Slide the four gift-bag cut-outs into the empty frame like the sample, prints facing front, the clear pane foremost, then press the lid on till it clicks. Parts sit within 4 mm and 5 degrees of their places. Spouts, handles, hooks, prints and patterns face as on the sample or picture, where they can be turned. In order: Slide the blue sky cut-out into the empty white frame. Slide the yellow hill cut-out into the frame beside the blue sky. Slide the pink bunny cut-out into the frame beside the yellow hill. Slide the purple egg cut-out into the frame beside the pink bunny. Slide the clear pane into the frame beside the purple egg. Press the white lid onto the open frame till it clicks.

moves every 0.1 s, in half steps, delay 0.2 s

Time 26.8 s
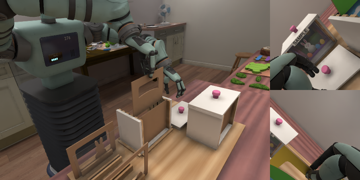C526 R511543365504600495566494425000t513533605i514544606m505537559e423487359 L538583407500600500428500570038t513486604i518436605m504435605e516541498

hold
hold
R495514502498500499500
R494534503e507528490
R494550503497500496500
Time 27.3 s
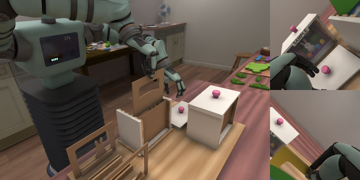C526 R511544366504600495566494425000t513533605i514544606m505537559e424488359 L538583407500600500428500570038t513486604i518436605m504435605e516541498

R495562502
R495568502
R496568503498500499500
R497560501
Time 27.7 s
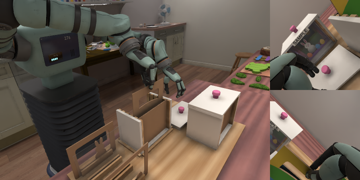C526 R510555366506600494566491425000t513533605i514544606m505537559e425494357 L538583407500600500428500570038t513486604i518436605m504435605e516541498

R497548501t500503499
R497534501t500501500i500499500
R496520500t500499500i500501500
R496508498t500499500i500502500
